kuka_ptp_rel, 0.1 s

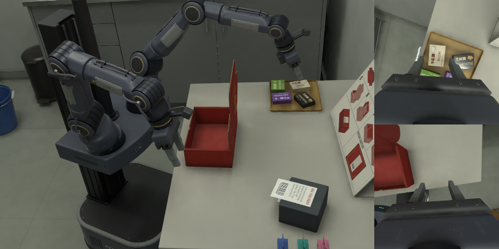R joints -10 18 -18 75 -8 72 -26, 526 -314 981, 24 8 -97, 32 -95 0, 60. L joints -6 43 -20 54 -17 64 32, 661 356 898, 28 21 -94, 60 -80 0, 64. Torso joints 362. Base. Camera 1131 -1152 1885, -44 66 -61, 87 48 -10

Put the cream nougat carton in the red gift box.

L: PTP_REL {A1 0.08, A2 0.08, A3 -0.01, A4 0.03, A5 0.03, A6 -0.15, A7 -0.03}
